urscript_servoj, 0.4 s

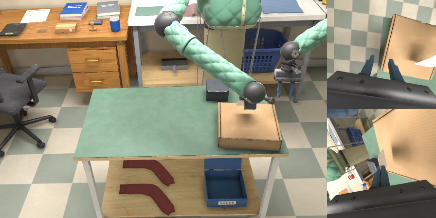R joints 87 19 -107 70 -50 99 -36, 788 -20 197, -71 6 -70, 70 -7 -71, 0. L joints 101 43 -120 115 -109 60 -108, 742 165 184, 27 -3 -96, -10 -100 0, 40. Torso joints 786. Base. Camera 2058 -354 1165, -78 -3 -62, -1 100 -4
servoj([1.5244, 0.3246, -1.8649, 1.2146, -0.8665, 1.7359, -0.6314]) # right
rq_move(255) # right
servoj([1.7581, 0.7471, -2.0943, 2.0040, -1.9050, 1.0516, -1.8777]) # left
rq_move(163) # left
set_torso([0.786])
set_base([0.000, 0.000, 0.0000])

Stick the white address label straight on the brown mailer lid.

servoj([1.5071, 0.2507, -1.8565, 1.0655, -0.8780, 1.7843, -0.6867]) # right
rq_move(253) # right
servoj([1.7584, 0.7468, -2.0941, 2.0049, -1.9053, 1.0521, -1.8768]) # left
